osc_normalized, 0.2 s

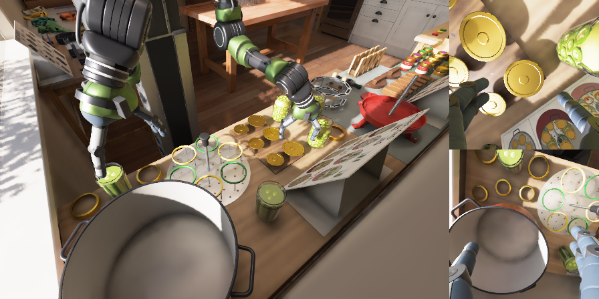R 433 -305 331, 0 0 -100, -28 96 0, 126, tips 0 -75 146, 12 74 147, -12 74 147. L 502 230 101, 0 0 -100, 76 65 0, 98, tips 0 58 146, 12 -57 147, -12 -57 147. Base. Camera 787 -332 641, -54 41 -73, 62 79 -2

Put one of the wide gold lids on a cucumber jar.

[0.000, 0.000, 0.000, 0.000, 0.000, 0.000, -1.00, 0.000, 0.000, 0.000, 0.000, 0.000, 0.000, 0.000, 0.000, 0.000, 0.000, -0.004, -0.070, -0.006, 0.010, 0.008, -0.54, 0.000, 0.011, 0.000, 0.000, 0.000, 0.000, 0.000, 0.000, 0.000, 0.000, 0.000, 0.000]
